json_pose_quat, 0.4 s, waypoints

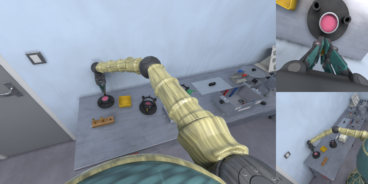R 948 12 107, 0 -1 -100, 4 100 -1, 5. Base. Head -20 46. Camera 127 -28 849, 66 -23 -71, -34 -94 0
{"arm": {"position": [0.948, 0.012, 0.107], "rotation": [0.001, 0.021, 1.000, -0.005], "gripper": 0.005}, "base": [0.000, 0.000, 0.000], "head": [-0.342, 0.795]}

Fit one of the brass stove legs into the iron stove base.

{"arm": {"position": [0.948, 0.012, 0.093], "gripper": 0.001}, "head": [-0.335, 0.792]}
